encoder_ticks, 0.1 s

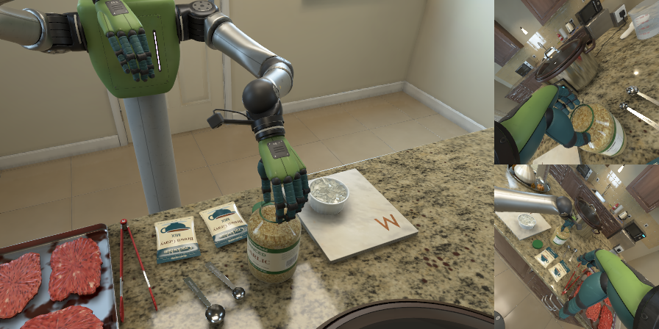R joints 119 28 -81 108 89 -85 63, 462 0 375, 0 0 -100, 93 36 0, 96, tips 15 -12 123, 21 106 124, 4 106 125, -13 107 122, -28 104 102. L joints 75 27 -57 65 41 -67 35, 783 217 179, 18 -1 -98, -98 -6 -18, 59, tips 16 -5 124, 22 -80 126, 4 -79 127, -12 -71 122, -28 -72 109. Camera 1279 10 693, -76 23 -61, 29 96 0
3398,2363,1124,3276,3056,1081,2760,96,15,-12,123,21,106,124,4,106,125,-13,107,122,-28,104,102,2903,2359,1399,2787,2511,1290,2450,59,16,-5,124,22,-80,126,4,-79,127,-12,-71,122,-28,-72,109

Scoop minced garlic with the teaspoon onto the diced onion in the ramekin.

3398,2363,1124,3276,3056,1081,2760,96,15,-12,123,21,106,124,4,106,125,-13,107,122,-28,104,102,2904,2359,1399,2786,2513,1285,2449,76,16,2,124,21,-94,125,4,-94,125,-12,-87,122,-28,-92,108
